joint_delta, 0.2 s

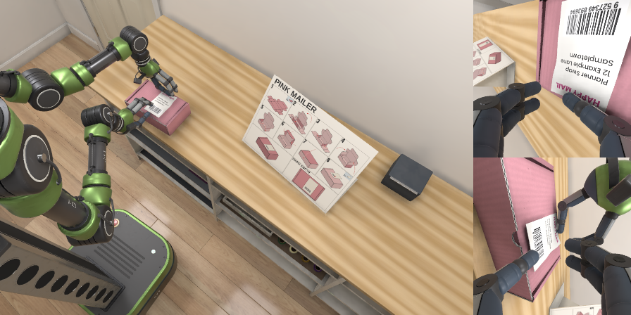R joints -41 -5 104 -17 -79 42, 515 7 112, 92 0 -40, 40 0 92, 32, tips 0 -25 145, 12 24 147, -12 24 147. L joints -11 31 62 7 -91 -79, 635 -5 99, 0 -73 -68, 0 68 -73, 27, tips 0 22 145, 12 -22 146, -12 -22 146. Torso joints 728. Base. Camera 90 -685 1117, 39 26 -88, 56 -83 0

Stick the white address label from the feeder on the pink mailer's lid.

R502502499501499498499t500501500i500500500m500500500 L502501480501514497534t500533502i500500500m500500500 T499 B500500500
